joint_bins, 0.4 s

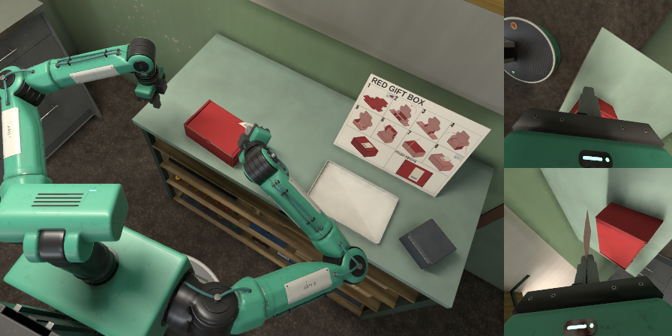R joints 64 44 -47 129 50 -74 -21, 585 -113 184, 74 46 -50, -62 18 -76, 0. L joints 100 43 -80 103 101 -104 -18, 563 206 160, 0 0 -100, 98 18 0, 0. Torso joints 458. Base. Camera 32 -320 1060, 44 15 -88, 41 -91 5

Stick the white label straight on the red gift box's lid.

141 81 107 105 105 118 135 1 128 128 128 128 128 128 128 0 128 128 128 128
